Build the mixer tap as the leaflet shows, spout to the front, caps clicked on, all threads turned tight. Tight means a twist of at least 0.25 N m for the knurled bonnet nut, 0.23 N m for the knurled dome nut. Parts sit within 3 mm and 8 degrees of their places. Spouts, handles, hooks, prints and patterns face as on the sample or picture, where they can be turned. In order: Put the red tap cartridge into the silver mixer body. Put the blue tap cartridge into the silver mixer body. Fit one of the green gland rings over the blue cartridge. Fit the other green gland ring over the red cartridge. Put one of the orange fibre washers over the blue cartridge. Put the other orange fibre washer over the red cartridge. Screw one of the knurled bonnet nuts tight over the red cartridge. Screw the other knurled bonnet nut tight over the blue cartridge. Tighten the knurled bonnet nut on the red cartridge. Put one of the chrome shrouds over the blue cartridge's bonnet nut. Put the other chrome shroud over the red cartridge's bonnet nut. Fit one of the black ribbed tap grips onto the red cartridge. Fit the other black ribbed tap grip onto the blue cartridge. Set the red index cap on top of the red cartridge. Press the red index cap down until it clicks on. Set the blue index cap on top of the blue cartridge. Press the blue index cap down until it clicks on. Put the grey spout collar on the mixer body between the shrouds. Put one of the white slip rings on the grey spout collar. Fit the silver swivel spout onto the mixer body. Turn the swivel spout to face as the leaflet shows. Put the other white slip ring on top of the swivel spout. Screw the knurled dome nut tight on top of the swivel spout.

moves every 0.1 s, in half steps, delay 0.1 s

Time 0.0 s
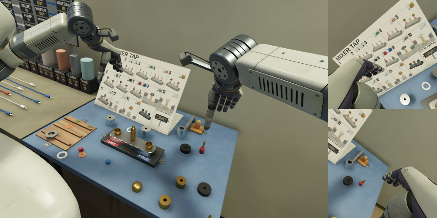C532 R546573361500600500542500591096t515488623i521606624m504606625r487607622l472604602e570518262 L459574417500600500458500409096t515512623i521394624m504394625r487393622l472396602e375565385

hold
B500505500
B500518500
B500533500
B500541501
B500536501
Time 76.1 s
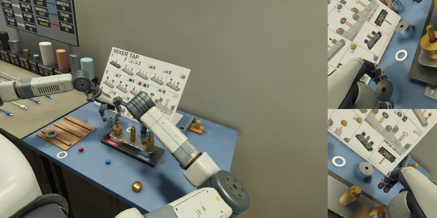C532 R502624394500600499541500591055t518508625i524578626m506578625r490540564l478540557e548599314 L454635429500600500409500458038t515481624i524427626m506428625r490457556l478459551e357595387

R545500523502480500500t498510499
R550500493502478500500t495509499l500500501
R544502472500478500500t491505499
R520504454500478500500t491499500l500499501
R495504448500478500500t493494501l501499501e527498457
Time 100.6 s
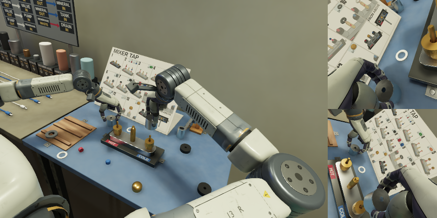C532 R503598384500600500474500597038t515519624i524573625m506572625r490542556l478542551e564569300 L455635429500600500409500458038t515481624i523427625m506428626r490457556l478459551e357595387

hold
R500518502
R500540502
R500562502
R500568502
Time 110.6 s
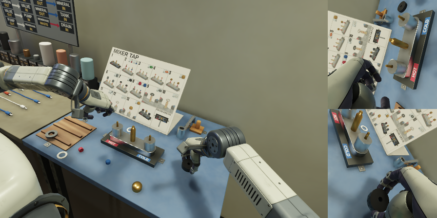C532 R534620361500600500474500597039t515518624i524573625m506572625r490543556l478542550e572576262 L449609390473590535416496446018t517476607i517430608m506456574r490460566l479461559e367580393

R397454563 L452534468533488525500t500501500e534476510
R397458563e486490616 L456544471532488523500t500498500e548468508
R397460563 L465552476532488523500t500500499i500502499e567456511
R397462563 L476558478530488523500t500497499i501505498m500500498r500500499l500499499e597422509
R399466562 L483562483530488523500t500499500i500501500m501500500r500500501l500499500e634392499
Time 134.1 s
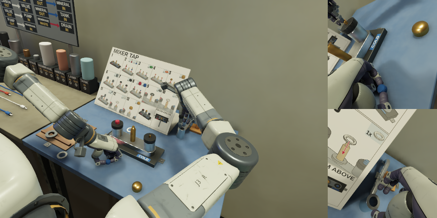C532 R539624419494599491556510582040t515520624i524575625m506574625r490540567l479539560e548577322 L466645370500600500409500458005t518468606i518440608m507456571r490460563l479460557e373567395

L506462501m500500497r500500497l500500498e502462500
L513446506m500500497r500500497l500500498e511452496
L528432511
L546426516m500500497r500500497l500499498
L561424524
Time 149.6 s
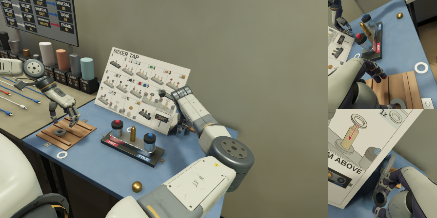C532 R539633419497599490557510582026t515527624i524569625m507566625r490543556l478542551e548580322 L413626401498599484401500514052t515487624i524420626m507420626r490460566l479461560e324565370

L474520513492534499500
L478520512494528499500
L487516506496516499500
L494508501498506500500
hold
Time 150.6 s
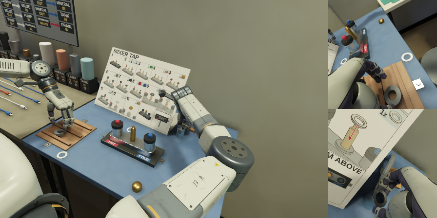C532 R539633419497599490557510582026t515527624i524569625m507566625r490543556l478542551e548580322 L408630403495598480405502532052t515487624i524420626m507420626r490460566l479461560e328565374

hold
hold
hold
L500518500500500498500
L500534498
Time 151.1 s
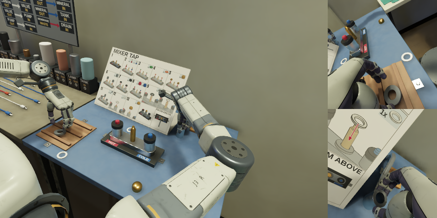C532 R539633419497599490557510582026t515527624i524569625m507566625r490543556l478542551e548580322 L408631403496598480405502532052t515487624i524420626m507420626r490460566l479461560e328565374

L497544496497500496500
L497540496t500495500i500505500m500506500
L498528498
L500514500500500498500t500495500i500505500m500506500
Lt500496500i500506500m500506500
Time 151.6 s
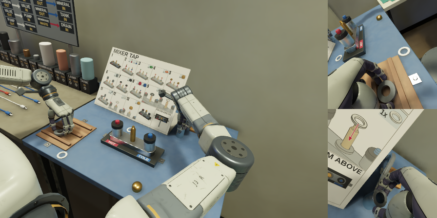C532 R539633419497599490557510582026t515527624i524569625m507566625r490543556l478542551e548580322 L408639402497598479405504532042t515482624i524424626m507426626r490460566l479461560e328568374

Lt500496500i500506500m500506500
Lt500501500i500501500m500506500
Lt500496499i500502499m500502499
Lt500491498i499504499m500503498r500499498l500500498
Lt500488498i499505499r500500497l501500497
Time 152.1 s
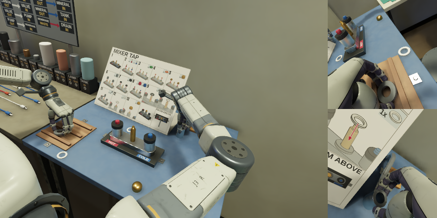C532 R539633419497599490557510582026t515527624i524569625m507566625r490543556l478542551e548580322 L408639402498598479406505532039t515482624i524427625m507429626r490460565l479461559e328568374

Lt500491499i499504499
Lr500500497l501499497
Lr500500497
Ll500500498
Lt500491499r500499497l500500498
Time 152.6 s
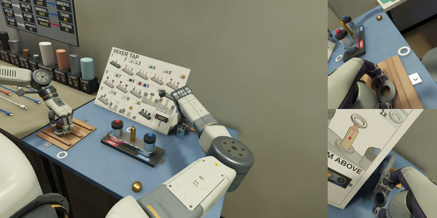C532 R539633419497599490557510582026t515527624i524569625m507566625r490543556l478542551e548580322 L408639402498598479406505532039t515482624i524427625m507429625r490460561l479460555e328568374

L500492500l500500498
L502480500m499504499r500499497l500499498
L508464499502498500500l500499498
Ri496478492m499485494 L522452496502494502500t501490499i500505500r500499498
L542444495504486501500l500499498
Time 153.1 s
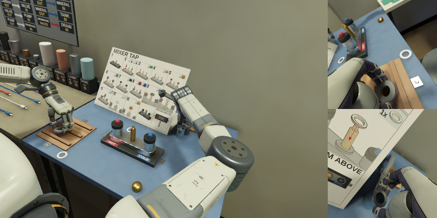C532 R539633419497599490557510582026t515527624i524569625m506566625r490543556l478542551e548580322 L409633402498598480405504531038t515481624i524427625m506429625r490459557l478459552e327566373

L563442491504480501500i500505499r500499499e512474508
L581444488506474501500e521466515
L593446486509472503500t501490498m500505498r499498499
L603448486509470503500i499505499
L607452485509468503500t501489498i499506499
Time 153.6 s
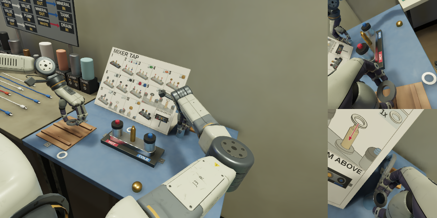C532 R539633419497599490557510582026t514526624i523569625m505566625r490543556l478542551e548580322 L429620400499599485401501511038t515481624i524427625m506429625r490457556l478459551e333559377

L609456485508468501500
L609458485508468501500e573440532
L611460483508468501500e582428528
L609464483509468503500e596422524
L611464483508468501500e604422516
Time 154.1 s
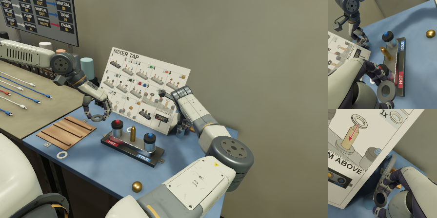C532 R539633419497599490557510582026t514526624i523569625m505566625r490543556l478542551e548580322 L455610397501600493401499485038t515481624i524427625m506429625r489457556l478459551e352544385

L611466485508468501500e615422508
L609468485508468501500e618426500
L603472486507470503500e616436492
L587478489506476501500e600454489
L565488491504484499500e574472491
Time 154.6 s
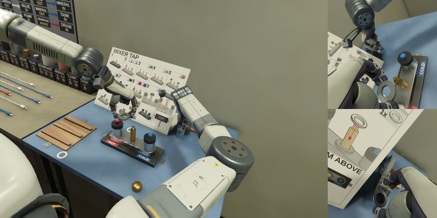C532 R539633419497599490557510582026t514526624i523569625m505566625r490543556l478542551e548580322 L480603394500600499408499462038t515481624i524427625m506429625r489457556l478459551e379528385

L540496495502492500500
hold
hold
hold
hold
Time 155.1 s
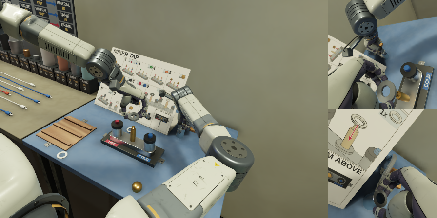C532 R539633419497599490557510582026t514526624i523569625m505566625r490543556l478542551e548580322 L485602393500600500409500459038t515481624i524427625m506429625r489457556l478459551e384527385

L502516498
L502532498
L502550498498500500500
L502556500
L500552500e516520509
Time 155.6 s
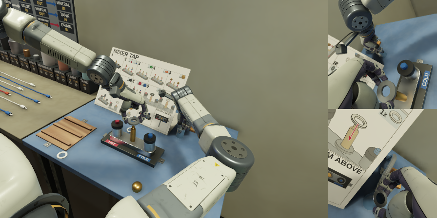C532 R539633419497599490557510582026t514526624i523569625m505566625r490543556l478542551e548580322 L486610393500600499409499458038t515481624i524427625m506429625r489457556l478459551e387530387

L500540498e513514506
L500532498e511510504
L500532498e509514507
L500536502e509516507
L500542502e512520508
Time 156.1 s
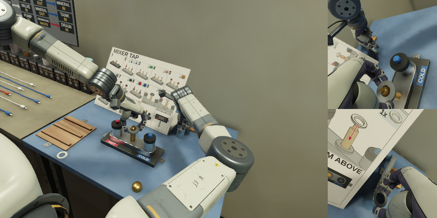C532 R539633419497599490557510582026t514526624i523569625m505566625r490543556l478542551e548580322 L486619392500600499409499459038t515481624i524427625m506429625r489457556l478459551e389533388

L500546500
L500544500
L500542500
L500536500
L500524500t500489498m501504499
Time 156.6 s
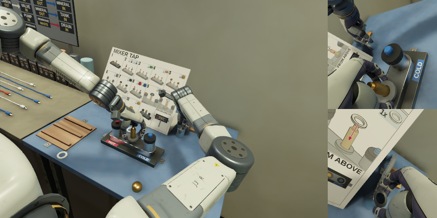C532 R539633419497599490557510582026t514526624i523569625m505566625r490543556l478542551e548580322 L486629393500600499409499458038t515481624i524427625m506429625r489457556l478459551e391540391

hold
hold
hold
L500502500t500492499i499504500m500503500
L500500500t500497500i500501500m500501500e494508503
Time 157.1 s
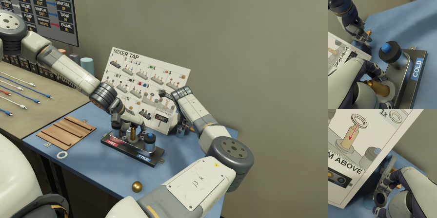C532 R539633419497599490557510582026t514526624i523569625m505566625r490543556l478542551e548580322 L486630392500600499409500458038t515481624i524428625m507429625r489457556l478459551e392541391

Lt500501500i500499500m500499500
L500500500t500503500i500497500m500497500
Rt503534486i498479493 L500490500t500505500i500495500m500495500
L500476500t500506500i500492500m500491500r500502504l500501504e488496500
L500454500t500503500i500494500r500501503l500501503
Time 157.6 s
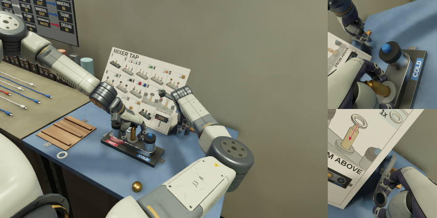C532 R539633419497599490557510582026t514526624i523569625m505566625r490543556l478542551e548580322 L486628392500600499409499459049t515487624i524422625m507423625r489457556l478459551e390541391

L498440500i500497500m500496500r500502507l501502506
L500430500t500499500r500501504l501500503
L500432500r500500504l500500503
L500444500r500500502l500500502
L500460500r500500502e492476489
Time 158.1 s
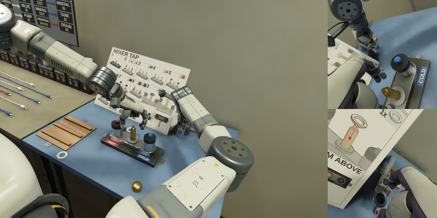C532 R539633419497599490557510582026t514527624i523569625m505566625r490543556l478542551e548580322 L485613392500600499409499458053t515487624i524419625m507419625r490459563l478460557e386535389

L500480500
Lr500500502l501500501
Ll501500501
Lr500501501
L500500500
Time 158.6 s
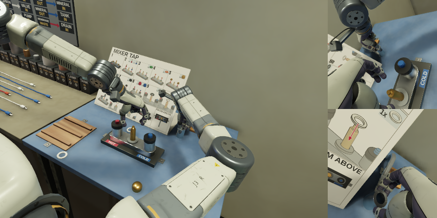C532 R539633419497599490557510582026t513527624i523569625m505566625r490543556l478542551e548580322 L485611392500600499409499458053t515487624i524419625m507419625r490459566l479461559e386533388

Lt500501500i499499500m500501500
Lt500506501i498493501m499510497
Lt500515501i495484501m498529480
Lt500521499i494479499m499535461
Lt501519497i494483497m501525456
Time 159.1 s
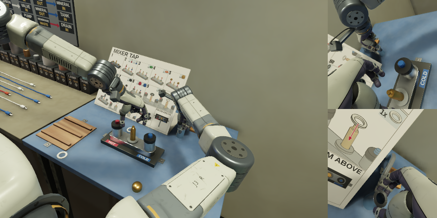C532 R539633419497599490557510582026t513527624i523569625m505566625r490543556l478542551e548580322 L485611392500600499409499458061t514501625i519403626m505448605r490460566l479461559e386533388

Lt501511498m501509473
Lm501500488
Lm500500495
hold
L499492504t499489501i499512500
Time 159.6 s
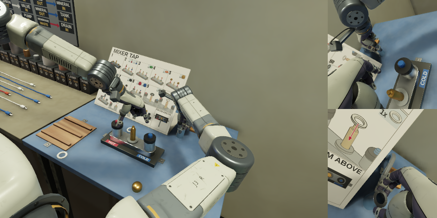C532 R539633419497599490557510582026t513527624i523569625m505566625r490543556l478542551e548580322 L485611392500600499409499458070t515512623i516397625m506456575r490460566l479461559e386533388

L498476513498502498500
L494468534493504497500t500487500i500511499
L487472563487506494500t500490495i500511487
L481496589481508493500t500488489i501512483
Rt505534487i497478493 L477528603476510492500t501488484i501510485
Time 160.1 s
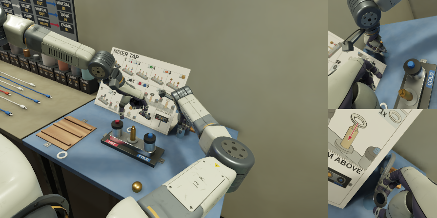C532 R539633418497599490557510582026t513527624i523569625m505566625r490543556l478542551e548580322 L484606402503600492408499462040t515493620i515420615m506457574r490460566l479461559e379539390

L478562597476512492500t501490487i500502493
L482588580476514492500i500503498e496610525
L488602557478514492500t499500499i500501499e509606519
L492606536480512491500t500498499i501505499m500500499e512604512
L496596521483508493500i500501500m500499500e517588507
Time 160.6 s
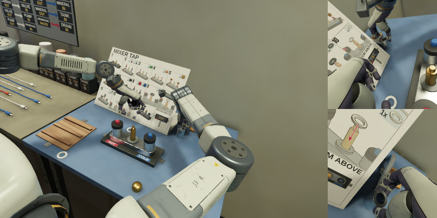C532 R539633419497599490557510582026t514526624i523569625m505566625r490543556l478542551e548580322 L480625419507596472404499472028t516484608i516425607m506457574r490460566l479461559e379564396

L498580511487506494500m500500501e514570502
L501552504493504495500m500500501e508542499
L500524500
L500506500
hold
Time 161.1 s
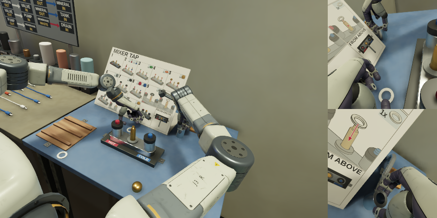C532 R539633419497599490557510582026t514526624i523569625m505566625r490543556l478542551e548580322 L479637420509593465403500475026t516481607i516425607m506457575r490460566l479461559e381574396

hold
L500516500
L500532500
L500542500
L500538500t501495500i501505500
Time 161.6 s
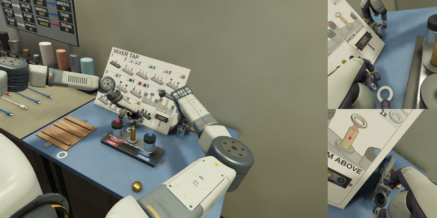C532 R539633419497599490557510582026t514526624i523569625m505566625r490543556l478542551e548580322 L479641420509593465403500475026t516481607i516425607m506457575r490460566l479461559e381577396

L500528500
hold
Li500505500
hold
Lt500498500i500505501
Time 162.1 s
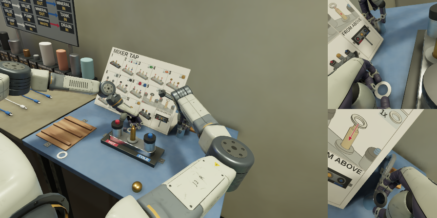C532 R539633419497599490557510582026t514526624i523569625m505566625r490543556l478542551e548580322 L479645420509593465403500475018t517477607i517431608m506457575r490460566l479461559e382579395

Lt499499499i500501499m500500499
L500502500t500497498i501503498m500500497r500500498l500500499
Lt500494498i501505497r500500497l501500497
Lm500500497
L500494500t500494498i501507498m500500497r500500497
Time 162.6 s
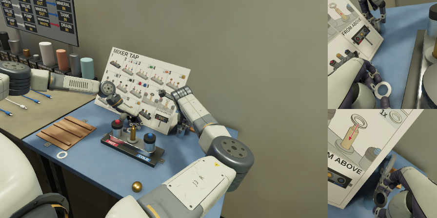C532 R539633419497599490557510582026t514526624i523569625m505566625r490543556l478542551e548580322 L479645420509593465403500475018t517476607i517431608m506456572r490460563l479461557e382579395

L500480500m500500497r500500497l501500498
L500460500500498500500m500500497l500500498
L502444498500494500500m500500497r500500497l500500498e490458504
L501428494500488500500m500500497l500500498
L502416487500482500500m500500497r500499497l500499498
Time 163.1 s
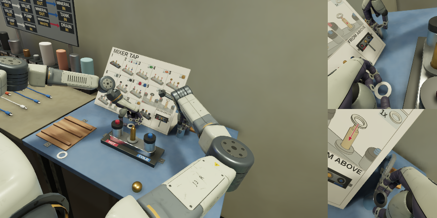C532 R539633419497599490557510582026t514526624i523569625m505566625r490543556l478542551e548580322 L480635420510593466404500471018t517476607i517431608m506456567r490460559l479460554e380572396

L504404475500480500500
L507400460500478500500m500499497r500499498l500499498e474416492
L510406443498478500500e481404487
L516414428498478500500e489400482
L518434418498478500500i501508497r500499499l500499499
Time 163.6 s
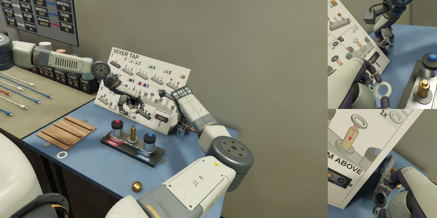C532 R539633419497599490557510582026t514526624i523569625m505566625r490543556l478542551e548580322 L482613409517593468411500454018t517476607i517431608m506455563r490459557l478459551e374552394

L519456413500480500500
L517478422500482500500
L514494439498488500500r500498499
L508502462
L503504483498498500500
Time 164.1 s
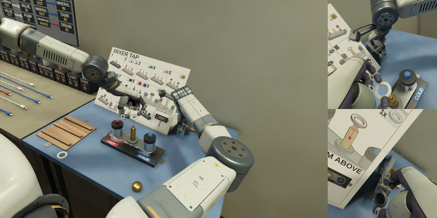C532 R539633418497599490557510582026t514526624i523569625m505566625r490543556l478542551e548580322 L486607393520593470417500444018t517476607i517431608m506455563r490457556l478458550e377536389

hold
hold
hold
hold
hold
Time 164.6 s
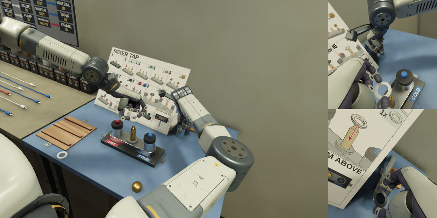C532 R539633419497599490557510582026t514526624i523569625m505566625r490543556l478542551e548580322 L486607392520593470417500444018t517476607i517431608m506455563r490457555l478458550e377536389

L500518502
L500536500
L500552500
L502554498
L502546500e512522510
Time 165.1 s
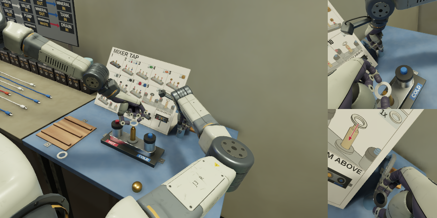C532 R539633419497599490557510582026t514526624i523569625m505566625r490543556l478542551e548580322 L486615392520593470417500444018t517476607i517431608m506455563r490457555l478458550e379539390

L500536500502498500500e506524509
L500532502e503522508
L498538500e507522507
L500544502
L500546500e504538511
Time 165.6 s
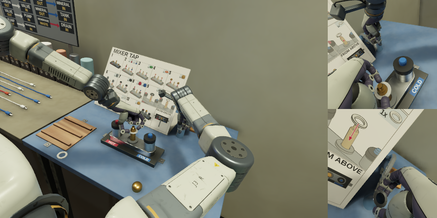C532 R539633419497599490557510582026t514526624i523569625m505566625r490543556l478542551e548580322 L486625392521593471418500443018t517477607i517431608m506455563r490457555l478458550e381544392

L500546500e496548513
L500542502e496544511
L500528502e501526506
Le498508502
hold
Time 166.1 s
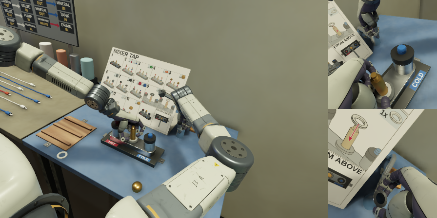C532 R539633419497599490557510582026t514526624i523569625m505566625r490543556l478542551e548580322 L486632392521593471418500443018t517477607i517432608m506455563r490457555l478458550e381552394

hold
hold
R500486500 L500500500t500497499i501504499
R500470500 L500498500t499500500i500501500
R500446500t503534486i498478492 Lt500502500i500498500
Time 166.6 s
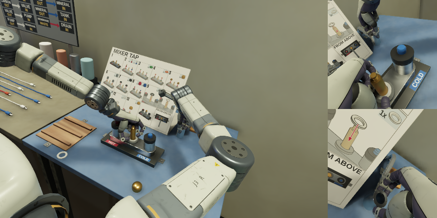C532 R539630419497599490557510582026t514527624i523569625m505566625r490543556l478542551e548579322 L486632392521593471418500443018t517477607i517432608m506455563r490457555l478458550e381552394

R499430494 L500496500t499505501i499495500
R498414478 L500488500t499506500i499493500m500501503r500501502l500501501
R498408456 L500474498t499503500m500500506r500504504l501502505
R497412436e543460454 L500452498t500501499m500500506r500501505l500501504
R497426423500498500500e545464443 L500434498m500500506r500501503l501502504e493478493
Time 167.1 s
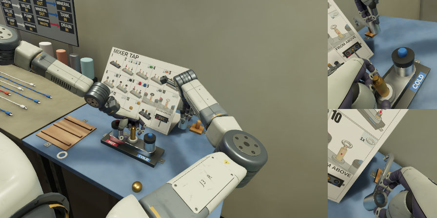C532 R538612412497599490557510582026t512527624i523569625m505566625r490543556l478542551e553571317 L486628392521593471418500443027t516482607i516425608m506456568r490459559l478460554e380549394

R494446428502486500500e543476442 L491416497500502502500m500500505r500500506l501501504e477454486
R494462440502474502500 L479412494502506502500m500501504l501501504e464452482
R493474450503464504500t506534486 L447438485509512503500m500500503e440462480
R492476455503458504500 L414478474513520504500r500500502e420490482
R490478455503456504500 L395512470515524505500m500500501l500500501e403502480
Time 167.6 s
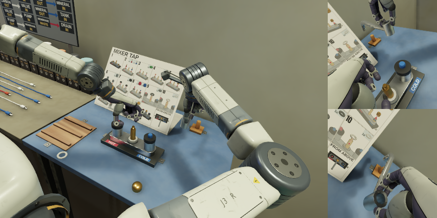C532 R537602397497600491538509592026t513527624i523569625m505566625r490543556l478542551e562568304 L477612390517595474414502449027t517482607i516425608m506456574r490460565l479461559e369541390

R488478455503456504500 L391528468515526505500
R488480455503458504500 L395538468516526507500
R487482458503458504500 L397542469516524507500e406550476
R485482458503456504500 L399544469516524507500e403556470
R483482458505456503500 L397548469516524507500e400568463
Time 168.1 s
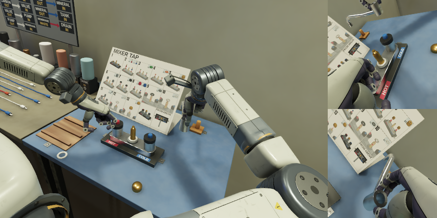C532 R534598387498600492502508600026t513527624i523569625m505566625r490543556l478542551e567569293 L451621383508598485405503468026t517482607i516425608m506456574r490460566l479461559e345549383

R477480459505456503500 L399550469517526507500e405562454
R473482462505458503500 L401550471517526505500e407566443
R467484465503458504500t506534487 L408550471515524505500
R464486470503456504500 L417546476513520506500
R460488479503456504500 L436540481509514505500
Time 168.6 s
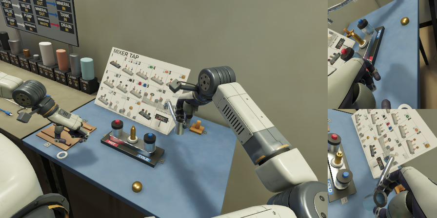C532 R527594378498600494467505594026t514527624i523569625m505566625r490543556l478542551e569570287 L428633376502600497401501488026t517482607i516425608m506456574r490460566l479461559e324563370

R457488485503456504500 L455530488507510503500e463530462
R454490492503458504500 L477518494
R453492498503458504500 L491508497
R452494504503458504500
R453496510503456504500
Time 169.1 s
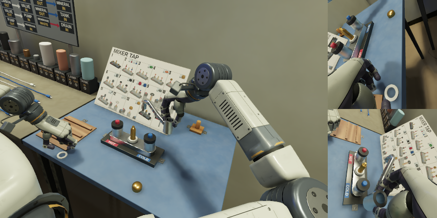C532 R516592376498600496435502576026t514527624i523569625m506566625r490543556l478542551e567571292 L422637374500600500400500492026t517482607i516425608m506456574r490460566l479461559e319567365

R454496514505456503500
R454498516505458505500
R454498518503458506500e476504551
R457500520503458504500e474500551
R457500524503456504500
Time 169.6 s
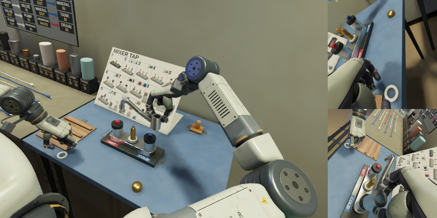C532 R505591380496600497413498549026t514527624i523569625m506566625r490543556l478542551e562573304 L422637374500600500400500492026t517482607i516425608m506456574r490460566l479461559e319567365

R457500524505456503500
R456502526503456506500
R458502526503458504500
R460504527503458504500
R460502527505458503500
